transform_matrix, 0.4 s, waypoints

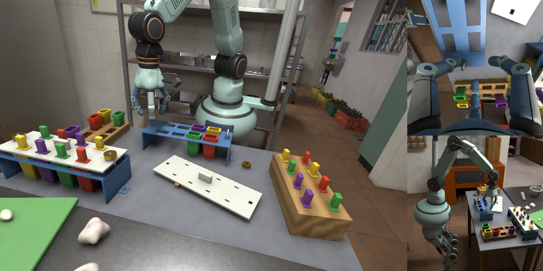R 408 -162 137, -4 -1 -100, 89 -46 -3, 58, tips 0 -37 147, 32 18 147, -32 18 147. Base. Camera 947 177 383, -86 -24 -45, -31 95 8
matrix: 0.457 0.888 -0.040 0.408 0.889 -0.458 -0.007 -0.162 -0.025 -0.032 -0.999 0.137; gripper: 0.058; thumb: 0.000 -0.037 0.147; index: 0.032 0.018 0.147; middle: -0.032 0.018 0.147
base: 0.000 0.000 0.000

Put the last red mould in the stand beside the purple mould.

matrix: 0.824 0.566 -0.017 0.414 0.566 -0.825 -0.011 -0.290 -0.020 -0.001 -1.000 0.137; index: 0.033 0.018 0.147
